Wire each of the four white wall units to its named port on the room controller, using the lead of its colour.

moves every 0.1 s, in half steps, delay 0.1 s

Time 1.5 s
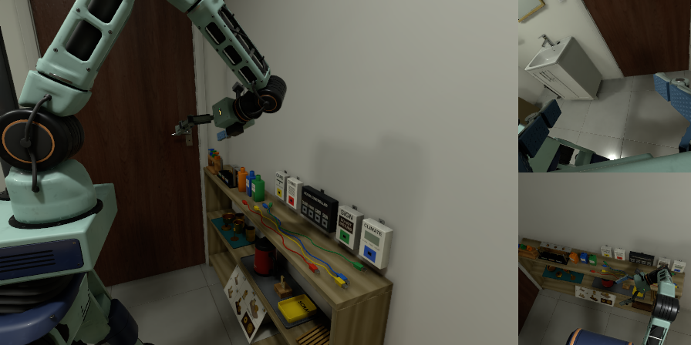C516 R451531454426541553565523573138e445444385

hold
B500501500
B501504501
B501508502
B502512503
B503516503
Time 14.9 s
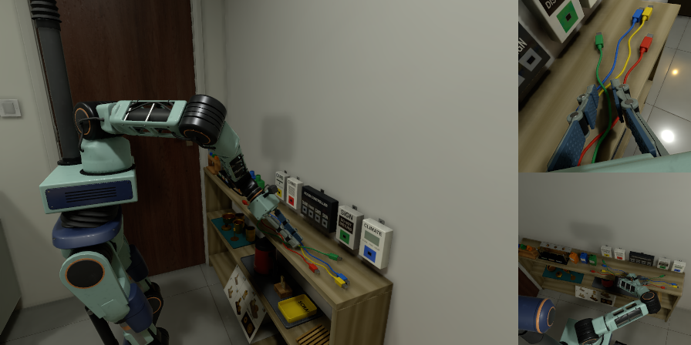C516 R526615453567566467456500410023e464514408

R528452477498500496500
R545474465498498496500
R546500467498498496500
R533510478498500496500
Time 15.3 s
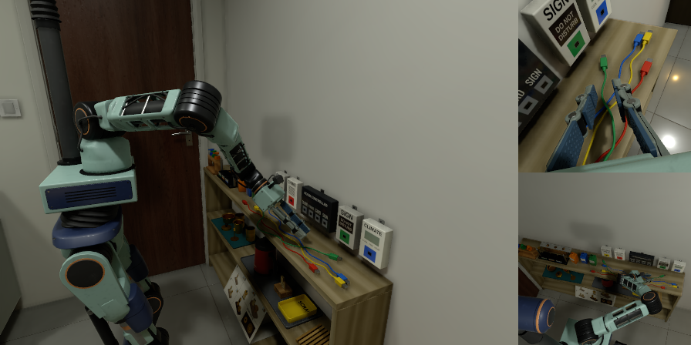C516 R533608447569564466456500410027e462510405

R515510491
R505506496
hold
R500500500
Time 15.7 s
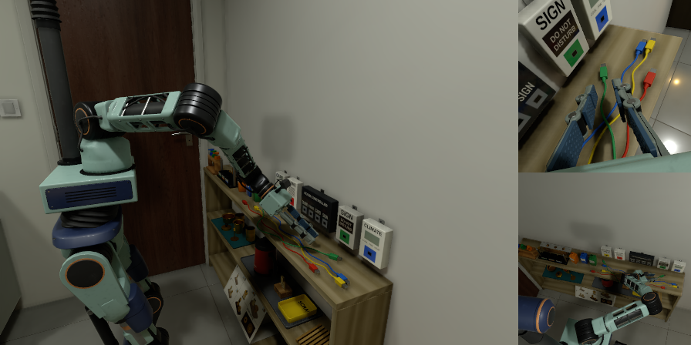C516 R537609445570563466456500410027e462511405

hold
R506502499
R518506494500504500500
R534512486500512500500
R552518480500518500500
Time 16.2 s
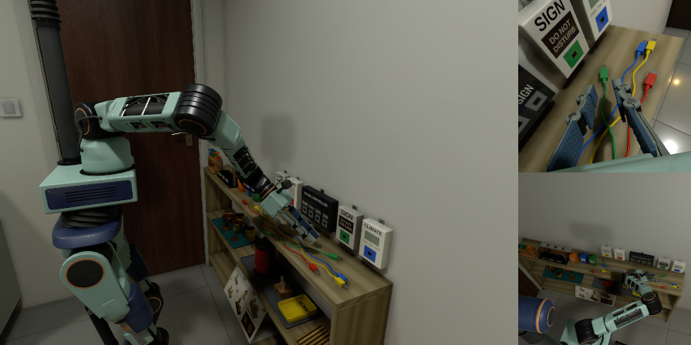C516 R539610444569563464454500411027e463513407

R555526480500516500500
R542530481501510498500
R527530484
R515524491
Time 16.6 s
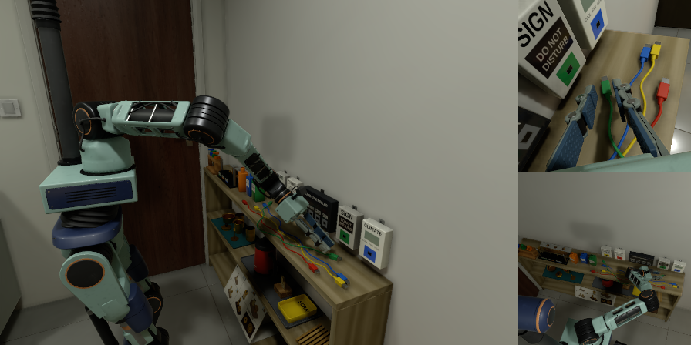C516 R550616440565563457445500417027e466519412

R508516495500500500500
R504508498
R503504499
hold
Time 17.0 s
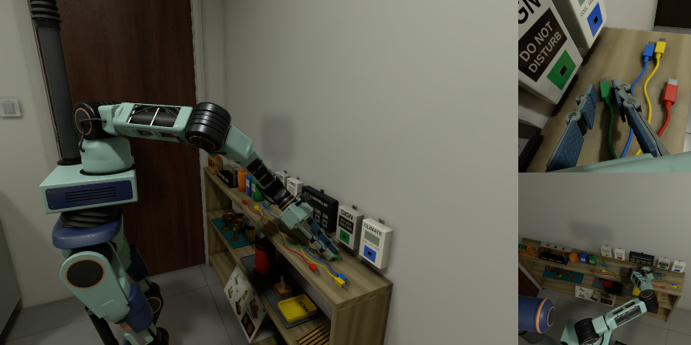C516 R551619439565563457445500417027e466521412

hold
R500500500500500500472
hold
hold
